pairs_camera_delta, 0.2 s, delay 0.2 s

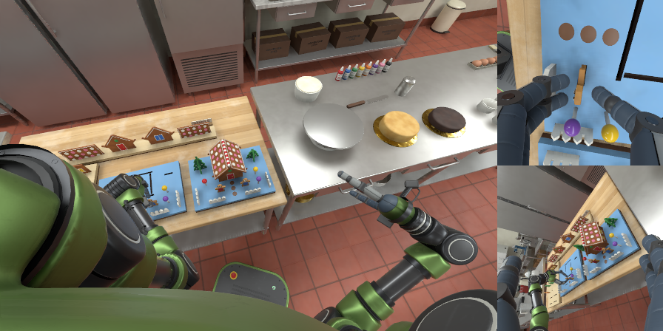R 285 52 582, -57 -45 69, 60 35 72, 126, tips 0 -75 146, 12 74 147, -12 74 147. L -439 151 912, 2 58 81, -30 -77 56, 24, tips 0 22 146, 12 -20 146, -12 -20 147. Base. Camera 1795, 0 -51 -86

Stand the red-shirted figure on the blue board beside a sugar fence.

R: position x=+0 y=+0 z=+0 rotation rx=+0.0 ry=+0.1 rz=-0.1 thumb thumb_x=+0 thumb_y=+0 thumb_z=+0 | L: position x=-74 y=-9 z=-51 rotation rx=-0.5 ry=-0.8 rz=+1.4 grip=+1 thumb thumb_x=+0 thumb_y=+0 thumb_z=+0 index index_x=+0 index_y=+0 index_z=+0 middle middle_x=+0 middle_y=-1 middle_z=+0 | base forward=+0 left=+0 turn_left=+0.0
